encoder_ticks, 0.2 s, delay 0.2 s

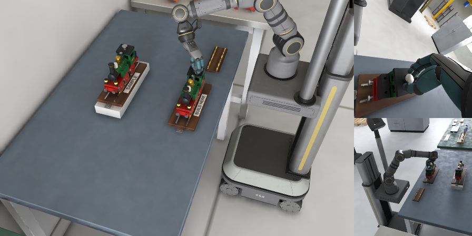R joints -33 27 -8 77 38 91 -114, 383 275 152, 0 0 -100, -71 71 0, 25, tips 12 20 104, 20 58 105, 6 58 105. Torso joints 465. Base. Camera 100 1338 1061, 22 -64 -74, -95 -31 -1
1678,2357,1961,2928,2481,3078,746,25,12,20,104,20,58,105,6,58,105,465,0,0,2048

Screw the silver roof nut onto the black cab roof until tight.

1678,2346,1958,2944,2487,3061,761,15,13,25,104,20,55,105,6,51,105,465,0,0,2048
